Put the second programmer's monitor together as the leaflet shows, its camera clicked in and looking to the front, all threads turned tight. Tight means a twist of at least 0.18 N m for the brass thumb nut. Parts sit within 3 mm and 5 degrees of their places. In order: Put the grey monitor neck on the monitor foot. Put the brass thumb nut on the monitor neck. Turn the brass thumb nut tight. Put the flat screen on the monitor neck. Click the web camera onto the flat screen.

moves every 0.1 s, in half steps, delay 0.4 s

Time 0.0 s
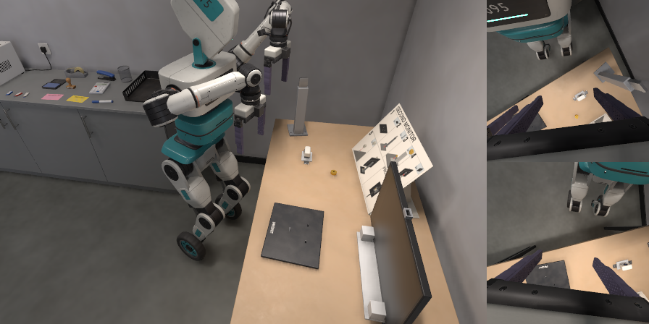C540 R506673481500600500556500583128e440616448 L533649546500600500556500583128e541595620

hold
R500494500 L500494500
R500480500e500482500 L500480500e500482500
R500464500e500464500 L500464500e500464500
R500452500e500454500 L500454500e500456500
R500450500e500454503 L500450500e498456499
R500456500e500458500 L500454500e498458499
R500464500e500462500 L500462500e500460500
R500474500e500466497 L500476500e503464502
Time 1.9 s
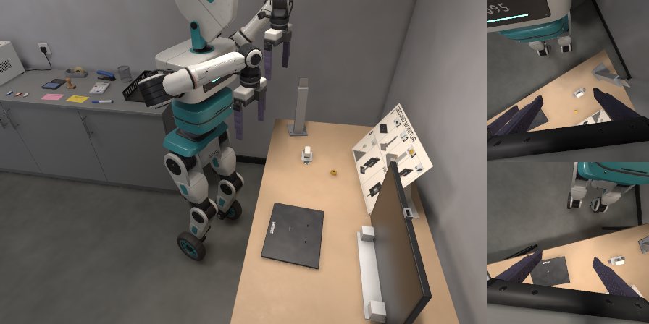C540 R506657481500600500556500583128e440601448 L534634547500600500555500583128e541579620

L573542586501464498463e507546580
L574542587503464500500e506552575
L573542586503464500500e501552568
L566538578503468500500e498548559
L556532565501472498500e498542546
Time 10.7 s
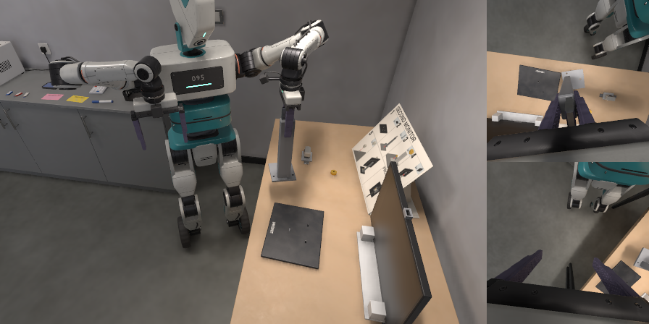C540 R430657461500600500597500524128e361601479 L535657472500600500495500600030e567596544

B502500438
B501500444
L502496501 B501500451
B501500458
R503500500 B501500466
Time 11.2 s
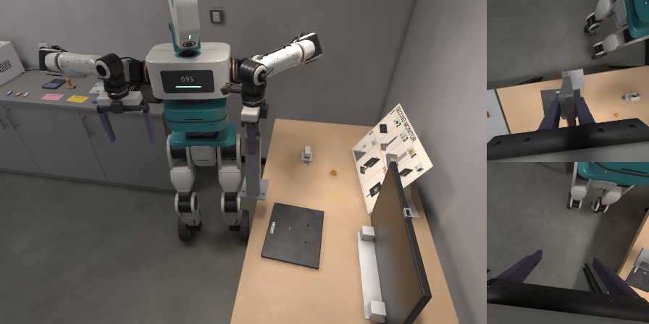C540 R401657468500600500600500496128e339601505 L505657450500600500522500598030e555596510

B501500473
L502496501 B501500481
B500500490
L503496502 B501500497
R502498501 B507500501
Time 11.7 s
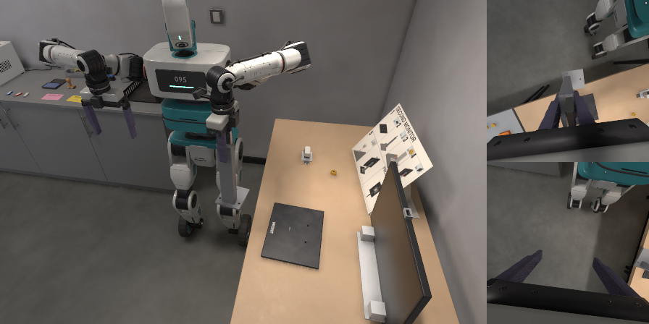C540 R385657476500600500598500480128e330601524 L485657441500600500538500593030e543596491

B515500502
B524500503
B532500503
B540500504
B547500505
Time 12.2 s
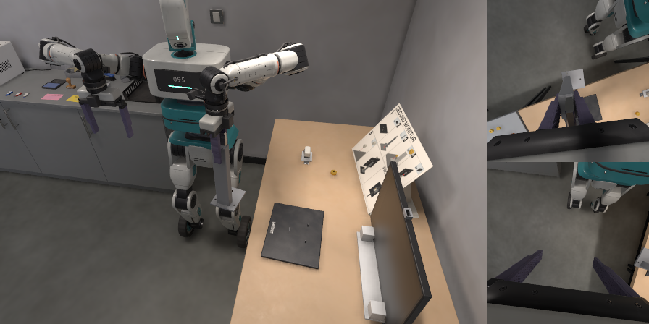C540 R383657476500600500597500478128e328601527 L482657439500600500540500592030e540596487

B553500506
B557500506
B562501506
B565501507
B568500507
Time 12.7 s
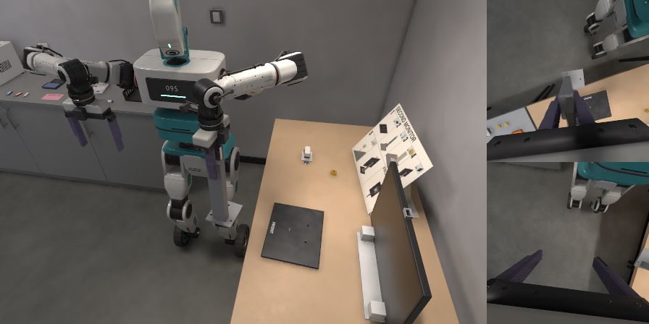C540 R380657455500600500598500479128e324601507 L479657419500600500539500592030e537596470

B569500507
B570501507
R500500500 B569501508
B567500508
B564500507
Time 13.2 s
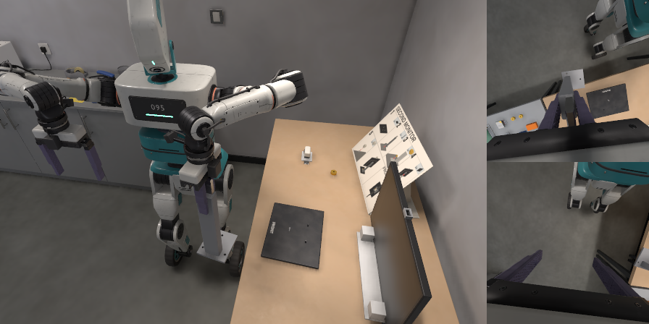C540 R375657418500600500598500482128e319601471 L475657385500600500536500593030e532596439

B561500506
B557501506
B551501505
B544500505
B537500504
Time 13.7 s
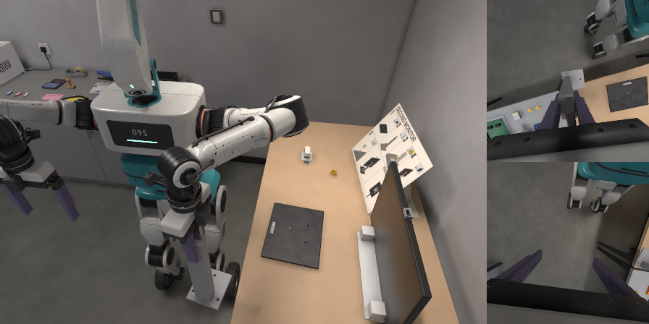C540 R371657380500600500599500484128e313601430 L472657350500600500534500594030e528596405

B530500503
B522500502
B513500502
B505500501
B499500505
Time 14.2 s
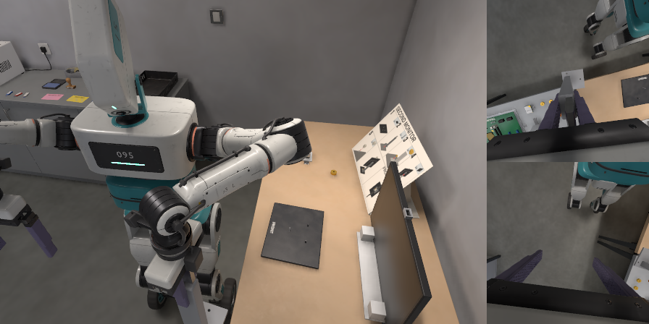C540 R369657354500600500599500486128e311601402 L471657326500600500532500595030e525596380

B496500514
B493500524
L503496500500498500500 B491500534
R502500501 L502496501 B489499543
B486499551
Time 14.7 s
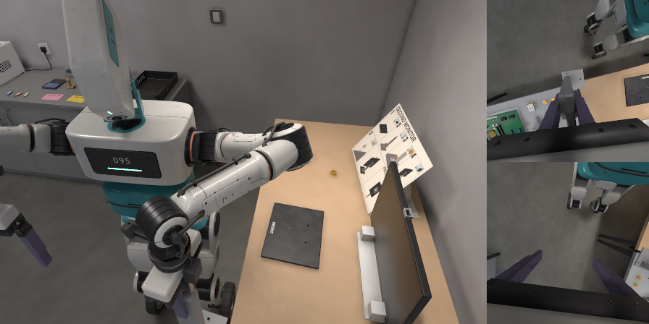C540 R370657350500600500599500488128e310601394 L472657323500600500530500595030e525596375

L500496503 B484499558
R502498501 L502496504 B482499565
B480499571
B479499575
B479498577
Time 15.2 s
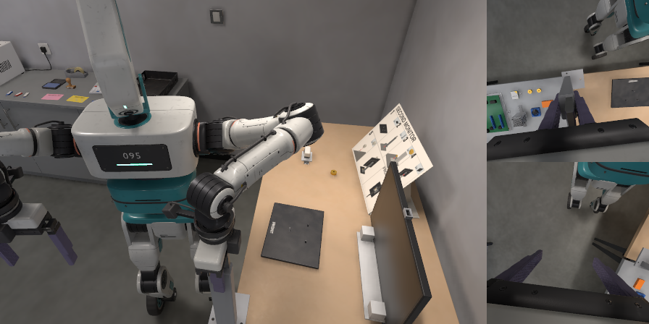C540 R386657348500600500600500503128e319601385 L491657338500600500514500599030e534596395

B478498579
B478498580
B478499579
B479499576
B480499573
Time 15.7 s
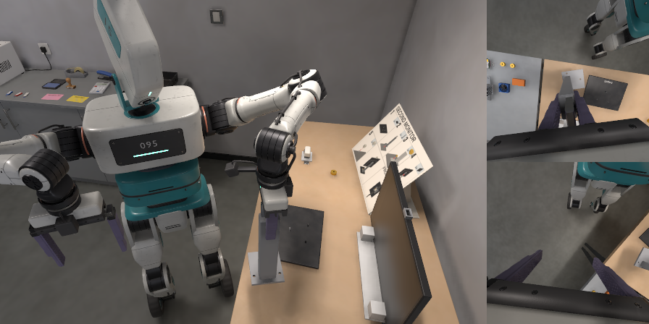C540 R415657353500600500595500531128e339601370 L519657372500600500486500599030e544596438

B481498569
B482499563
B484499556
B487499548
B489499540
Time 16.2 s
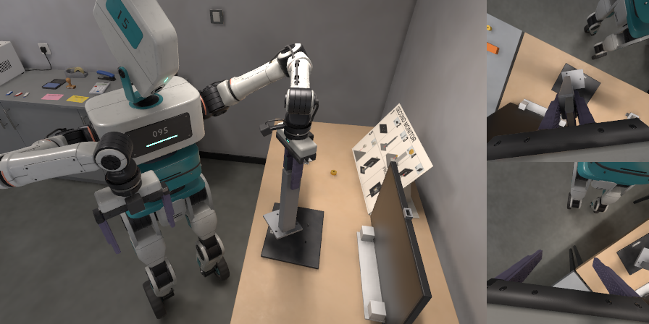C540 R442657366500600500582500557128e365601360 L536657415500600500458500591030e541596486

B491500531
R498500499 L498496499 B494500521
L500496497 B497500511
R497500498 L499496494
hold
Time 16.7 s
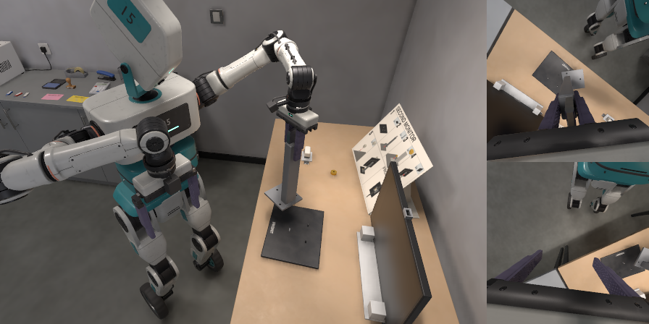C540 R456657379500600500570500571128e384601358 L539657444500600500442500581030e530596517

hold
hold
L511504483500486500500
L525514464500472500500
L537524445500458500500
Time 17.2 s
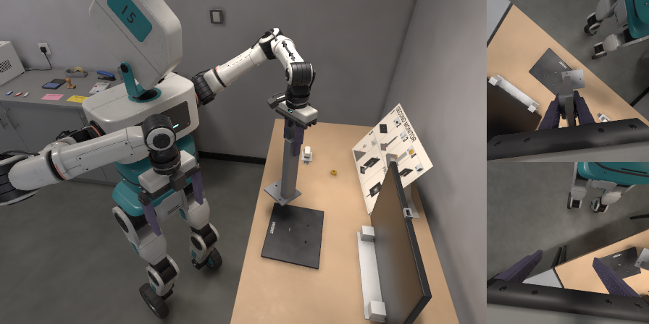C540 R458657381500600500568500573128e387601358 L539657448500600500440500580030e527596522

L544530433498448499500
L546536430500444497500
L545538434500448497500e495516421
L537536448498458499500e494516435
L526530462498468499500
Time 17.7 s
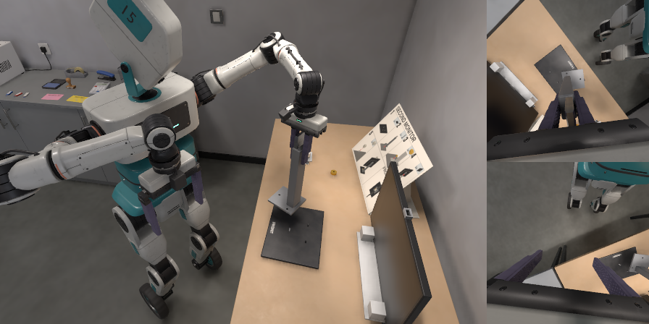C540 R458657381500600500568500573128e387601358 L546661439499600500422499563030e528596514

L514526478500480497500
L508522489501490498500
L502512497
L500504500
hold
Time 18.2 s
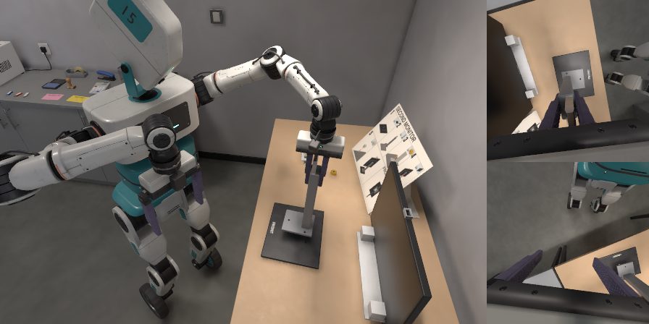C540 R458657381500600500568500573128e387601358 L555672425500600500404500527030e527601496

hold
hold
hold
hold
hold
L498502499497500500500
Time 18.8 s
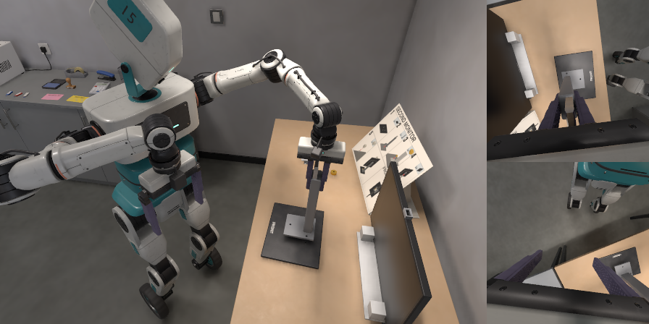C540 R458657381500600500568500573128e387601358 L556675424500600500403500525030e528603493

L498508499
L497512500
L497514500
L500514500
L500516500
L499522502
L499528502
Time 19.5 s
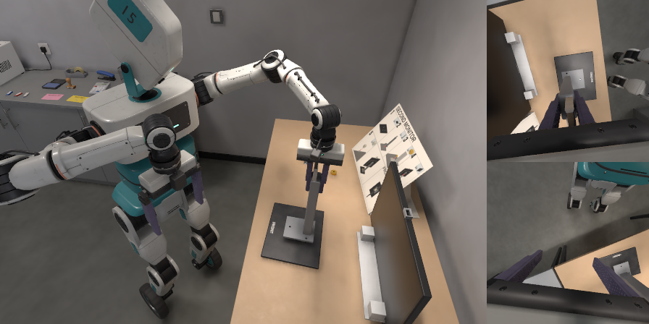C540 R458657381500600500568500573128e387601358 L556678424500600499403500525030e528604494

hold
L499530502
hold
hold
L497530500
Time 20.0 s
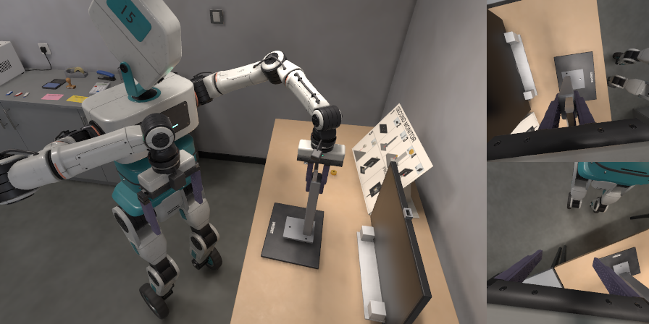C540 R458657381500600500568500573128e387601358 L556678424500600499403500525030e529605494

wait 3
L499518502
L499508502
L498500503
L498494503501502498500
L499492502
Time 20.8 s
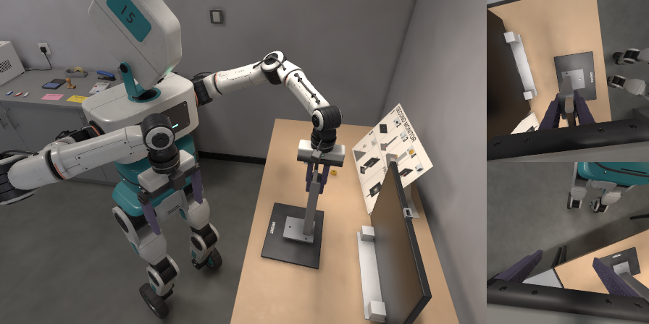C540 R458657381500600500568500573128e387601358 L556678424500600499403500525030e528605493

L500492500
hold
hold
hold
hold
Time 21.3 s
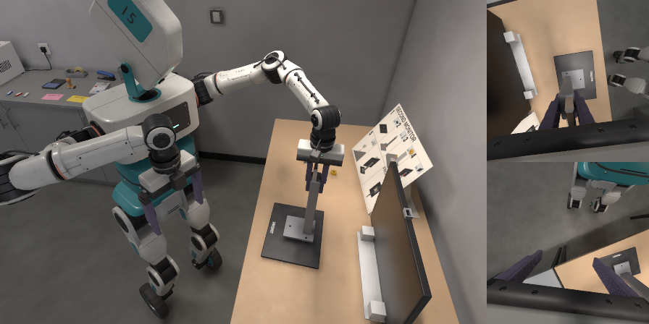C540 R458657381500600500568500573128e387601358 L556677424501600500403500526030e528605494

L500502500
L500508500e500498497
L500512500e500500497
L498512499e501502498
L499512502e503504500
L499508502e502504501
L500504500e500502500
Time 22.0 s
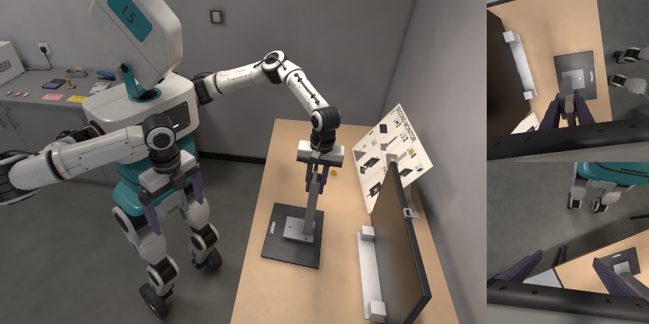C540 R458657381500600500568500573128e387601358 L556679424500600500403500526030e528605494

hold
hold
hold
hold
hold
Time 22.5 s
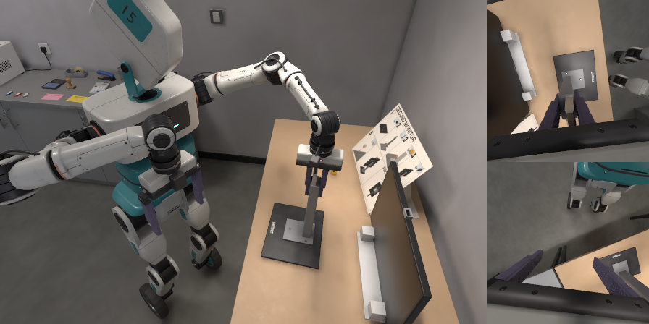C540 R458657381500600500568500573128e387601358 L556682424500600500403500526030e529606494

hold
hold
L498496499
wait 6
L499500502500500500532
hold
hold
hold
hold
hold
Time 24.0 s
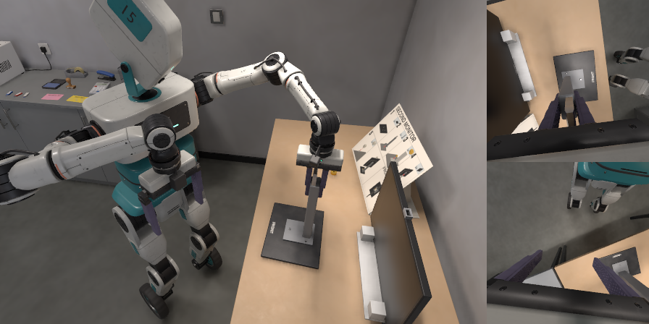C540 R458657381500600500568500573128e387601358 L556682424500600500403500526030e529606494

L500502500
hold
hold
hold
hold
hold
